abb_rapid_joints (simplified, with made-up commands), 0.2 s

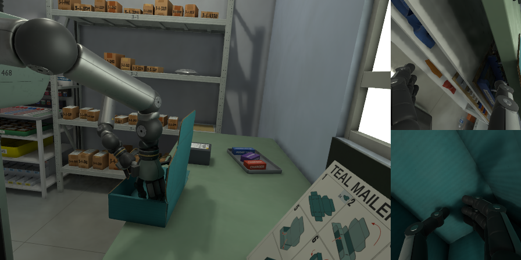R joints 90 10 -115 78 -65 4 -164, 556 -46 819, 2 0 -100, 80 -60 2, 22, tips 0 -21 143, 23 20 145, 0 19 145, -23 21 145. L joints 47 68 -122 113 37 -34 -141, 430 306 721, 72 -13 -68, 49 -60 64, 126, tips 0 86 139, 23 -83 141, 0 -83 142, -23 -82 142. Torso joints 742. Base. Camera 737 -710 1218, -8 97 -23, 99 9 7
T_ROB_R: MoveAbsJ [89.9,10.1,-115.2,78.2,-65.0,4.0,-164.1], v10, fine, tool0;
T_ROB_R: g_MoveTo 22.1;
T_ROB_R: Set_thumb [0.0,-21.1,142.8];
T_ROB_R: Set_index [23.0,20.5,145.4];
T_ROB_R: Set_middle [0.0,18.7,145.3];
T_ROB_R: Set_ring [-23.0,21.3,145.1];
T_ROB_L: MoveAbsJ [47.4,67.8,-121.8,113.1,37.3,-33.9,-141.2], v10, fine, tool0;
T_ROB_L: g_MoveTo 126.1;
T_ROB_L: Set_thumb [0.0,85.6,139.3];
T_ROB_L: Set_index [23.0,-82.9,141.4];
T_ROB_L: Set_middle [0.0,-82.6,141.8];
T_ROB_L: Set_ring [-23.0,-81.6,142.0];
Set_torso [742.2];
Set_base [0.0,0.0,0.0];

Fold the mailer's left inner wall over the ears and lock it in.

T_ROB_R: MoveAbsJ [88.8,9.9,-115.9,77.4,-63.9,3.2,-164.3], v30, fine, tool0;
T_ROB_R: g_MoveTo 22.2;
T_ROB_R: Set_thumb [0.0,-19.6,143.8];
T_ROB_R: Set_index [23.0,19.3,145.9];
T_ROB_R: Set_middle [0.0,20.2,146.2];
T_ROB_R: Set_ring [-23.0,21.3,146.1];
T_ROB_L: MoveAbsJ [49.9,67.1,-119.7,112.2,31.4,-35.1,-137.7], v150, fine, tool0;
T_ROB_L: Set_thumb [0.0,72.4,144.7];
T_ROB_L: Set_index [23.0,-70.8,146.3];
T_ROB_L: Set_middle [0.0,-70.3,146.3];
T_ROB_L: Set_ring [-23.0,-70.5,146.5];
Set_torso [741.1];
Set_base [-0.2,-0.1,0.0];
